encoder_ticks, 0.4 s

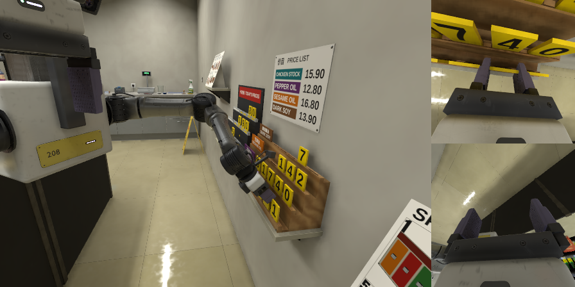R joints 141 41 -123 85 -55 97 -144, 518 -294 420, 0 0 -100, 0 -100 0, 94. L joints 94 26 -115 81 53 -70 102, 694 216 77, 57 36 -74, 53 -85 0, 45. Torso joints 255. Base. Camera 757 -416 454, -35 88 -31, 93 38 2
3647,2516,651,3020,1426,3156,406,94,3122,2348,734,2974,2650,1252,3205,45,255,0,0,2048

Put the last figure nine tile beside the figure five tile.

3647,2516,651,3020,1426,3156,406,94,3133,2353,741,2982,2658,1242,3196,35,255,0,0,2048
